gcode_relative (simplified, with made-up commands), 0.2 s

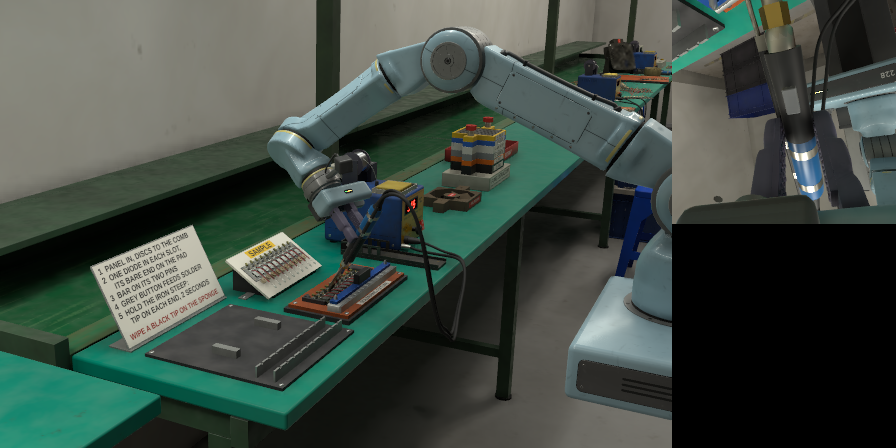R 577 64 135, -70 24 -67, -33 -94 1, 20. Base. Camera -7 1282 546, 43 -86 -28, -89 -45 1

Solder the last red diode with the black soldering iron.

G91 G1 X0.1 Y-1.6 Z8.9 A0.0 B0.0 C0.0 S0.0
